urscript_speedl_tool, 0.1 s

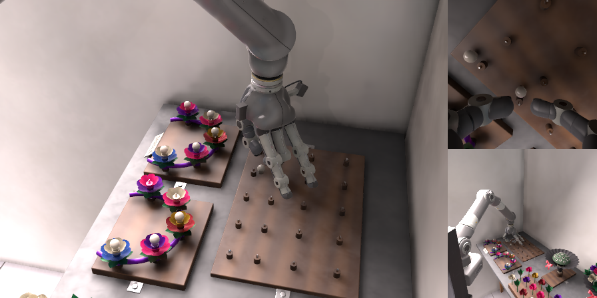R 79 713 896, 0 100 0, 53 0 -85, 19, tips 0 -23 158, 30 125 157, 0 20 160, -30 123 159. Base. Camera 1565, 0 61 79, 100 0 0

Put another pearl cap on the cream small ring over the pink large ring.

speedl(in_tool([-0.006, -0.003, 0.071, 0.00, 0.00, 0.00]), a=5)
rq_move(223)
set_thumb([0.000, 0.000, 0.000])
set_index([0.000, 0.000, 0.000])
set_middle([0.000, 0.000, 0.000])
set_ring([0.000, 0.000, 0.000])
set_base([0.000, 0.000, 0.00])
